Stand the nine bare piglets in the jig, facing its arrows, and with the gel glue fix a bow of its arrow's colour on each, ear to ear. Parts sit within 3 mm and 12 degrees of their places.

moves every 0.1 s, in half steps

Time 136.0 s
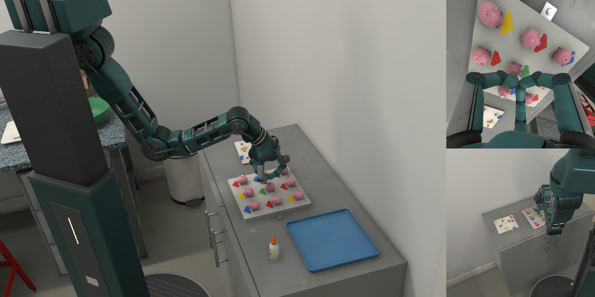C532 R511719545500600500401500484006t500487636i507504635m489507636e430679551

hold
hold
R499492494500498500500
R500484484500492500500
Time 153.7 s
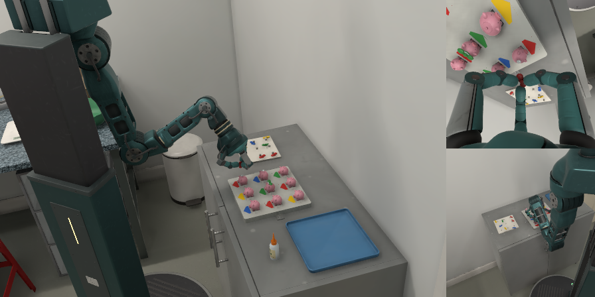C532 R492716564517597518437496578012t500486636i513507636m488507635e411685557

R507514489461460527500
R503510495476474519500
R500506498489488510500
R498502500496496503500
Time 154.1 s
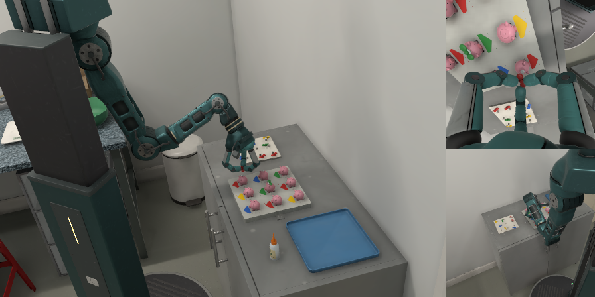C532 R493719562500600500422500563012t500486636i513507636m488507635e418683560

hold
hold
R500508498496498503500
R499516494493496505500
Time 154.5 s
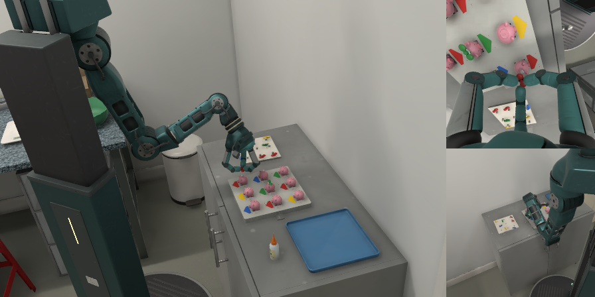C532 R493719562499600499422500562012t500486636i513507636m488507635e418683560

R499520496493498505500
R498520498494500503500
R500516498
R500512500m500500501
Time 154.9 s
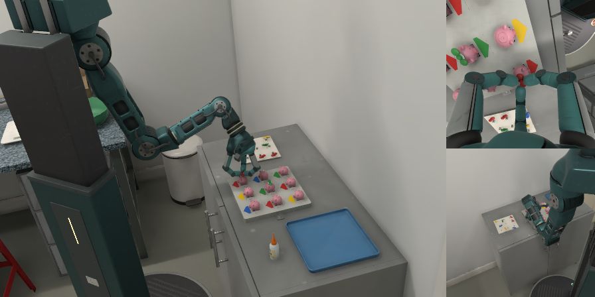C532 R492723561497600494421501561012t500486636i513507636m488507635e418683560

R500508500
R498506500
hold
Rt500501500m502499499
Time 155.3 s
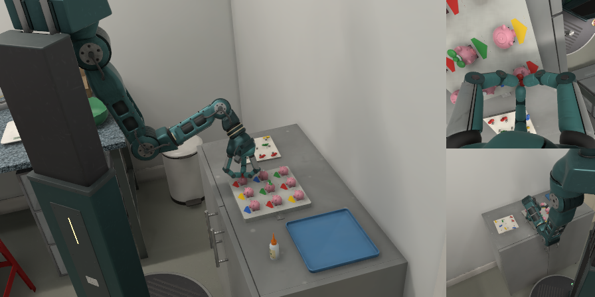C532 R492725561497600494421501561011t500486636i512507635m488507636e418683560

Ri498499500
hold
Ri498499499
Ri499500500m500500499
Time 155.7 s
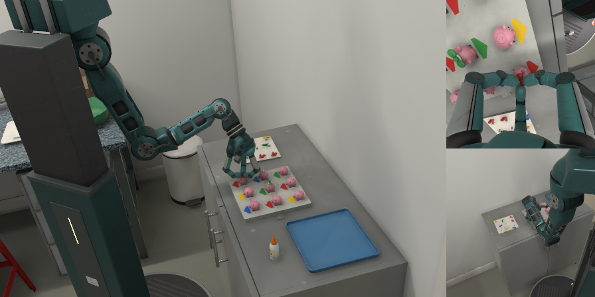C532 R492725561497600494421501561011t500486636i512507636m488507636e418683560

Rt500499500i500500499m499500500
Ri501501500m499501500
Rt500498500i502501500m498501501
Rt500497500i503502500m497502500
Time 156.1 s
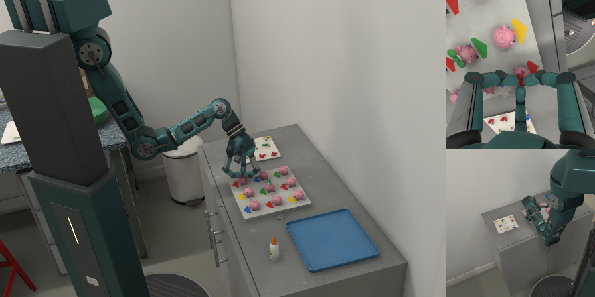C532 R492725561497600494421501561013t500485636i513507636m487507636e418683560

Rt500496500m497502500
Ri502501500
Rm498501500
Ri501501500
Ri501501501
hold
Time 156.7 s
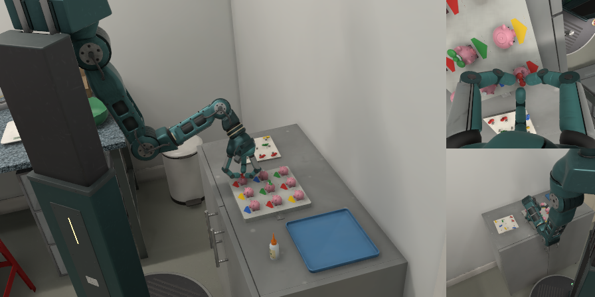C532 R492725561497600494421501561021t500481636i516509636m484509636e418683560

hold
R500488500500498500500
R501476504
R506466527502496500500
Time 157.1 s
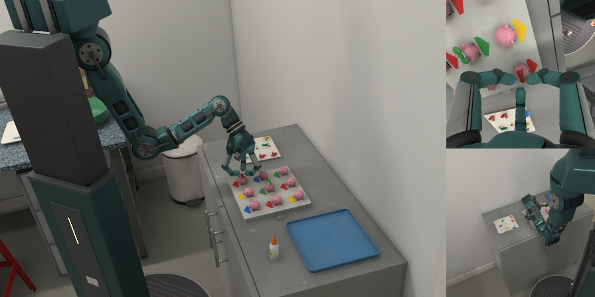C532 R492721562497600495421501561021t500481636i516509637m484509636e418683560

R509462555502492500500
R515472583502490500500
R520486600502490500500
R521494610502488500500
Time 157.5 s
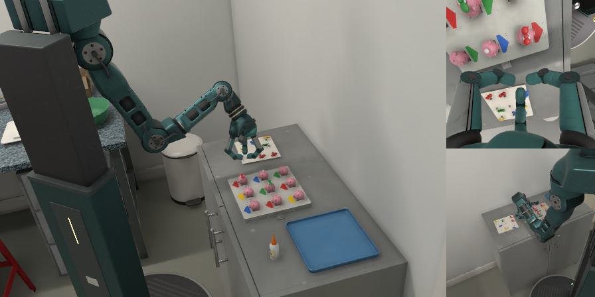C532 R496716580498600496416501555021t500481636i516509637m484509636e424681566

R519498610504488499500
R519500610504488499500
R519500608504488497500
R521500610504488497500
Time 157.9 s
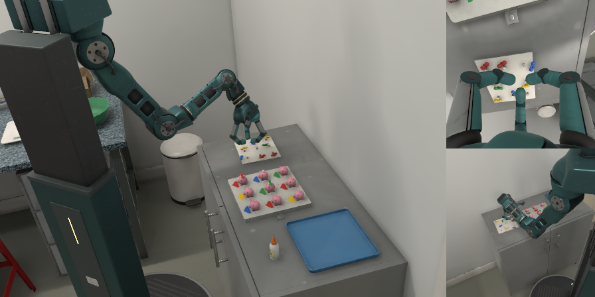C532 R500716604499600497412500547021t500481636i516509637m484509636e431676577

R521502608504488497500
R517506599504490499500
R513510581504492499500
R509514553504494499500
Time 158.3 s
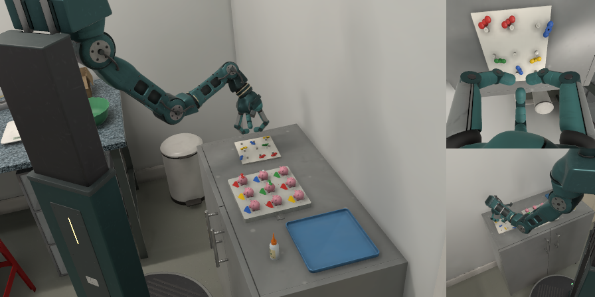C532 R504718623500600499409500541021t500481636i516509637m484509636e437669588

R506516529
R502510512502498498500
hold
hold
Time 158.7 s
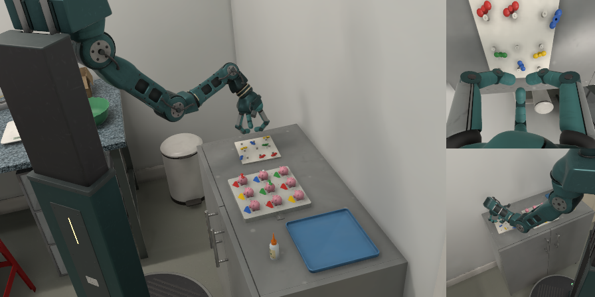C532 R504720626500600500408500539021t500481636i516509637m484509636e438667590

hold
R500512498
R502528498
R500544498500498502500
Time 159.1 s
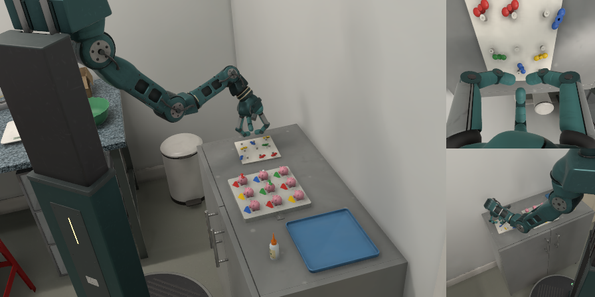C532 R504724625500600500408500539021t500481636i516509637m484509636e437668589

R500552500
R500546500
R500532500
R500522500
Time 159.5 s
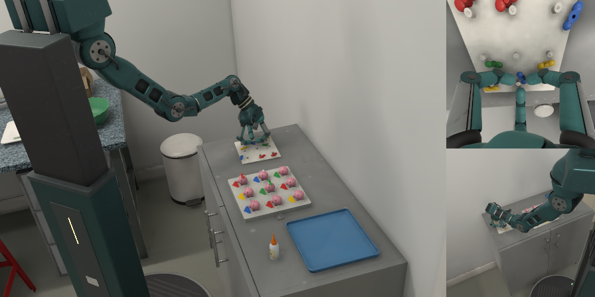C532 R504733625499600500408499539021t500481636i516509637m484509636e438667590

R500516500
R500510500
hold
Rt500500501m500500501
Rt500502501i498499501m502499501
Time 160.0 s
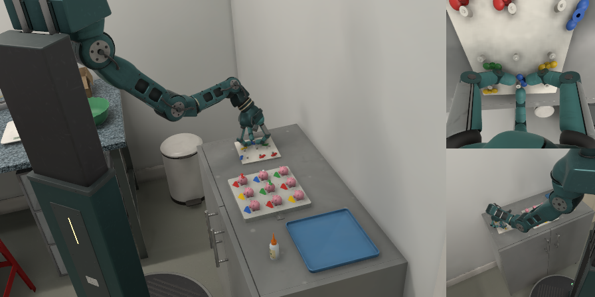C532 R504734625500600500408500539021t500482636i516509636m484509636e438667590

Rt500505501i496498501m504498501
Rm504498500
Rt500504500i496498500m504497500
Rt500499500i499500500m504498500
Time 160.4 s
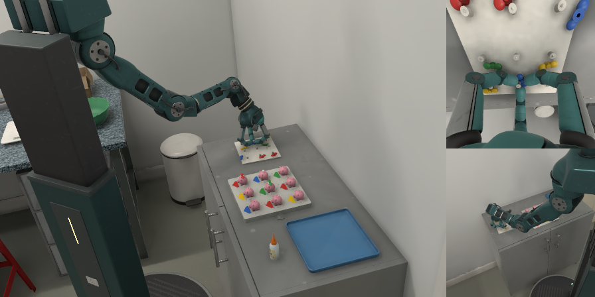C532 R504734625500600500408500539012t500486637i513508637m488507637e438667590

Rt500499500m501500500
Rt500502499i497498498m502499498
Rt500503498i495497497m504498497
Rt500503498
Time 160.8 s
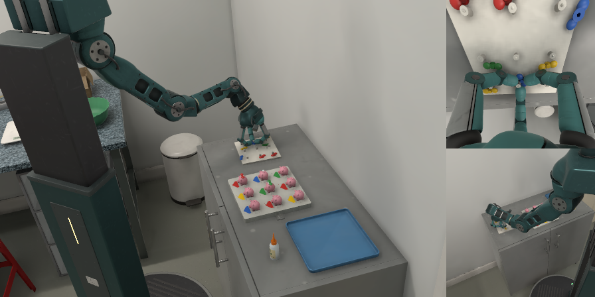C532 R504734625500600500408500539012t500486636i513508636m489507636e438667590

hold
hold
R498504498
R496502499
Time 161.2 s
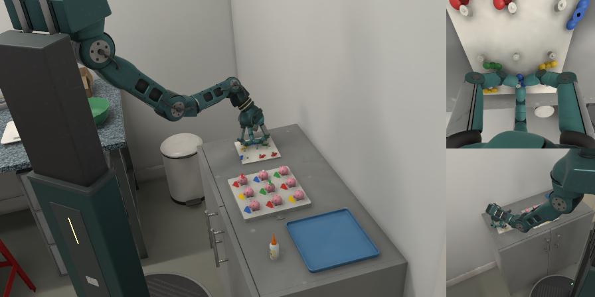C532 R504734625500600500408500538011t500486636i513508636m489506636e438667590

R496494499
R498482498
R500462498500504498500
R501446490500508500500
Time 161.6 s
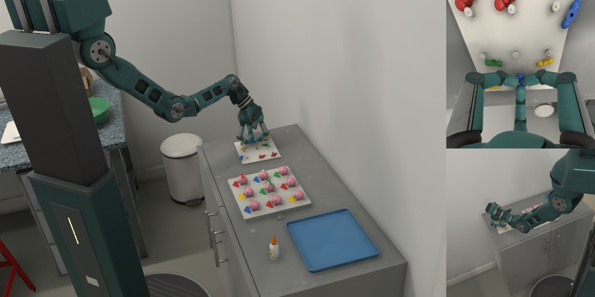C532 R504730625500600500408500540010t500487635i513507637m490506635e437668589

R504432467500510500500t500501500m501499499
R508426438500514500500i496498498
R512446410500518500500
R513472389500518502500t500502499i496498498
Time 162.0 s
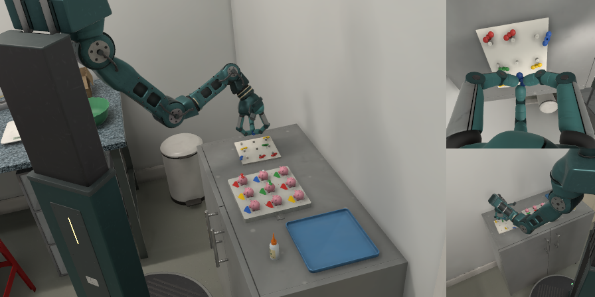C532 R505716613501600501413500549009t500487636i512507636m490506635e437671584

R514490381498518502500i496498497
R514498379498518500500i497498498
R516502381498516500500
R514504383500516500500t500501499i498499499
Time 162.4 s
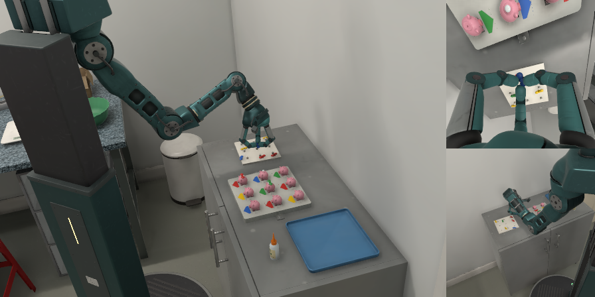C532 R508715588500600500420500559009t500487636i512507636m490506635e436675572

R514506391500516500500
R511510406498514500500
R508516436498510500500m501500500
R503518465498506500500
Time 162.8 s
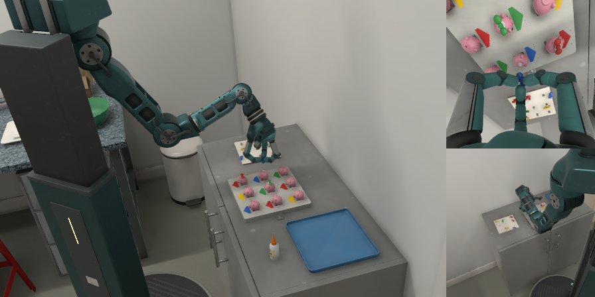C532 R511717568500600501426499567009t500487636i512507636m490506635e436676565

R502512486
hold
R500500500500500498500
hold
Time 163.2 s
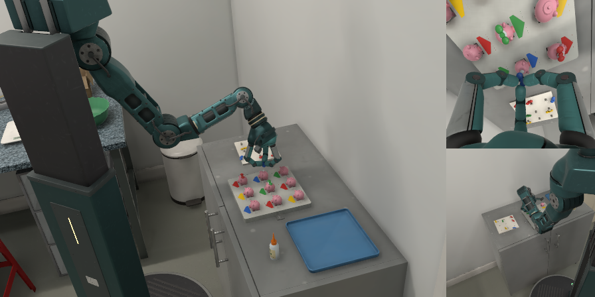C532 R511719566500600500427500568009t500487636i512507636m490506636e435676564

hold
R498506500495494507500
R498516498491488511500
R498520498493490509500
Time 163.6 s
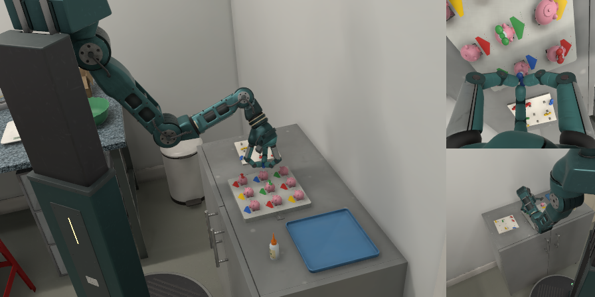C532 R510720566496600497424499565009t500487636i512507636m490506636e436676564

R498520498495494507500
R498514500
R500510500
R500508500
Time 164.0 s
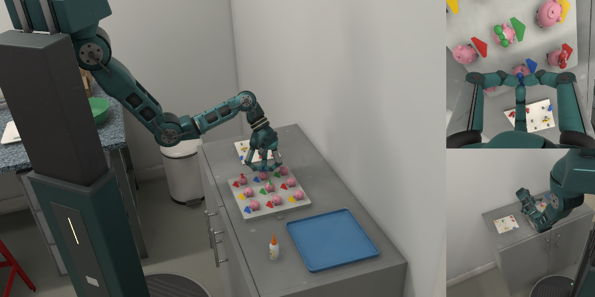C532 R510724566493600494422498563009t500487636i512507636m490506636e437676565

R500508500
hold
hold
hold
Ri499500499
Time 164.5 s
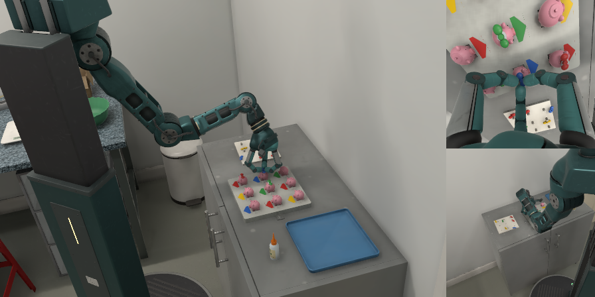C532 R510725566493600494422498563009t500487636i512507636m490506636e437676565

Rt500501500i499500500m501500500
Rt500499500i501500500m499501500
Rt500498500i502501500m498501500
Rt500497500i502501500m497502500
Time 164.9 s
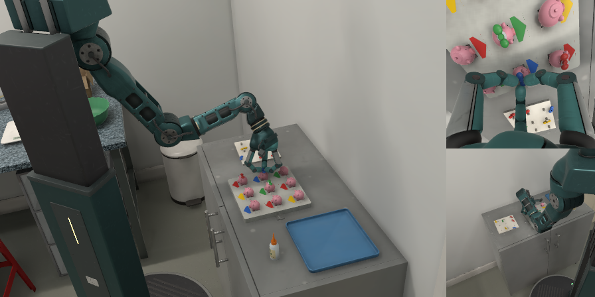C532 R510725566493600494422498563011t500486636i513508636m489506636e437676565

Rt500496500i503502500m497502500
Rt500496500m496502500
hold
hold
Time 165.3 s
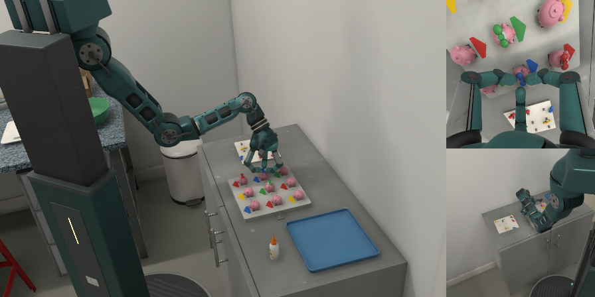C532 R510725566493600494422498563020t500482636i516509636m485509636e437676565

Rm498501501
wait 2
R500492500
R500480500t500497500i503501500m498501500
R500466500t500491501i507504500m493504500
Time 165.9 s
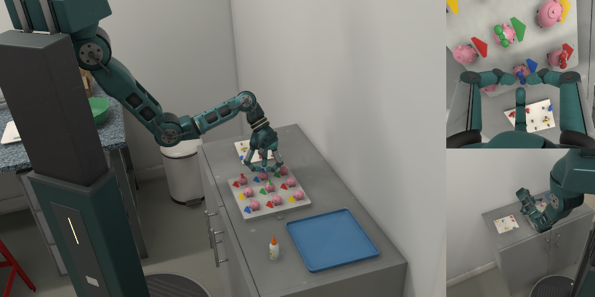C532 R510723566493600494422498563022t500481636i517510636m483510637e437675565

R498456500500498500500t500487501i512507501m488507501
R498460500t500486506i514508508m485508508
R500474500t500484515i514508514m484509515
R500488500t500486514m488507513
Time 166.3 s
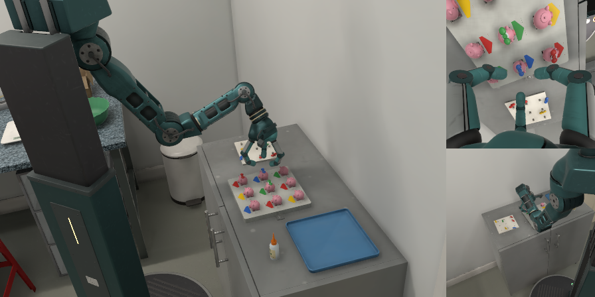C532 R510715566494600494422499562059t500463644i532519645m467519645e438675565

R500496500i508504508m493504507
hold
hold
hold
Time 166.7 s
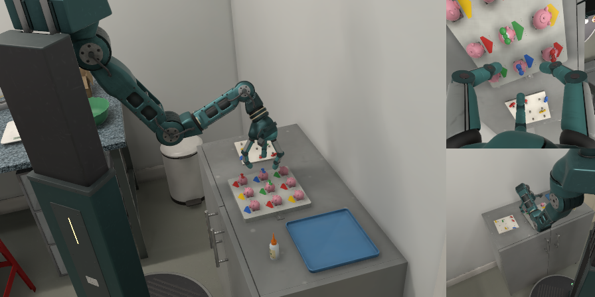C532 R510715566493600494422498562076t500454653i540523653m460523652e438675565

Rt500495501i504502501m496502501
Rt500483503i514508503m486508503
Rt500471502i525514502m475514502
Rt500469499i527516499m473516499
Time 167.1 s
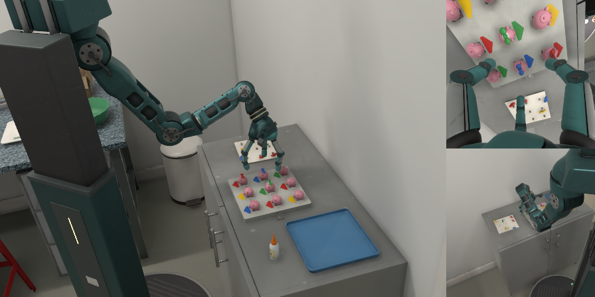C532 R510715566493600494422498562109t500436656i554531656m446531655e438675565

Rt500481497i519511496m481511497
Rt500489497i509505497
hold
hold
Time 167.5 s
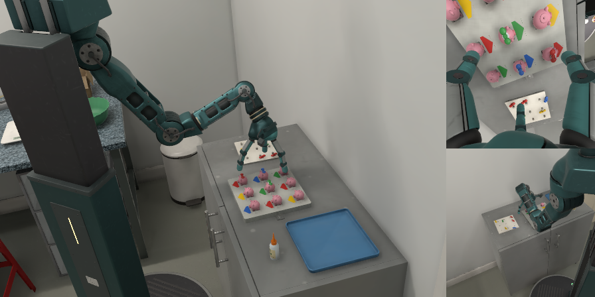C532 R510715566493600494422498562148t500415652i572542653m427542653e438675565

R500488500t500501500
R500474498499502496500t500507500i498499500m502499500
R496464482499512478500t500512500i493496500m507496500
R491466461497526460500t500512500i490494500m510494500
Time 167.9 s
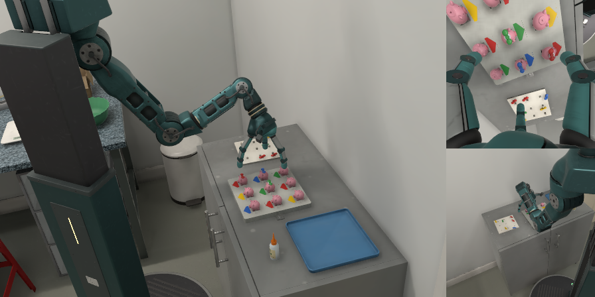C532 R510710564500600494424504565143t500422652i569540653m430540653e436676565

R486474427493538450500t500509500i490494500m510494500
R482486399489548449500t500506500i491495500m510494500
R482496385483550452500t500505500i491495500m510494500
R484500383480548456500t500505500i490494500m510494500
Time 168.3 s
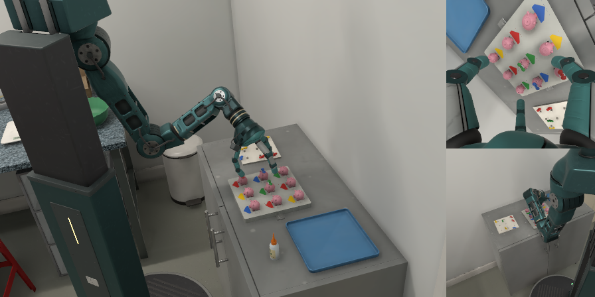C532 R508706545532593482455532583116t500433653i557533653m444532653e421682559

R486502383477542461500t500506500i490495500m510494500
R486504385475538463500t500507500i490494500m510494500
R484504385471532466500t500508500i490494500m510494500
R484504383470528470500t500508500i490494500m510494500
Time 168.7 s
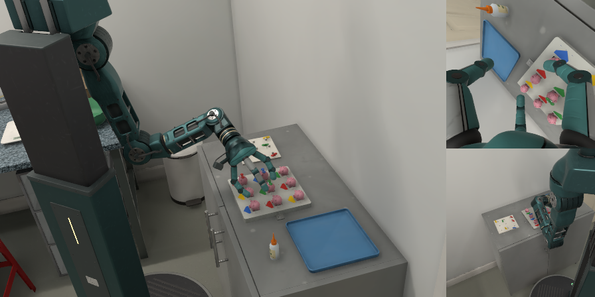C532 R505706519547576455491554583091t500441653i545526653m456525653e412684556

R486504383470524474500t500509500i490494500m510494500
R488506385470520476500t500508500i495497500m504497500
R490510394473516481500t500510500i495497500m505497500
R490514409478512489500t500512500i496498500
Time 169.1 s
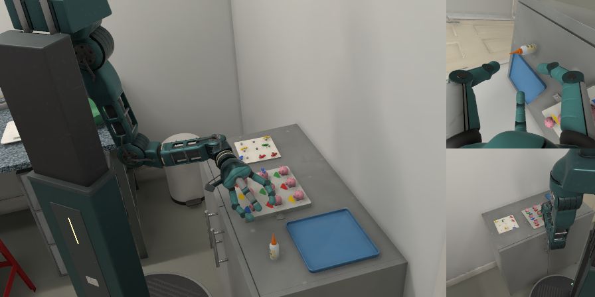C532 R502707495550557435513570570071t500452653i536521653m464521653e410685554

R494516438485506494500t500501500i497498499m503498499
R497518466490502499500t500504499i492495498m508495498
R498512486t500504500i499500500m501500500
Rt500505500i497498500m503499500
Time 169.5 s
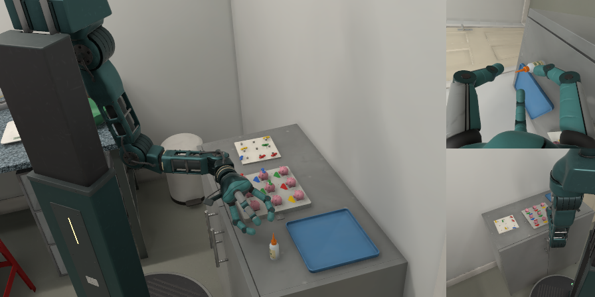C532 R501710485549550429516575564057t500459652i530517652m470517652e412684552

Rt500501500i503502501m497502501
Rt500501500
R502502500
R505510495
R511520488
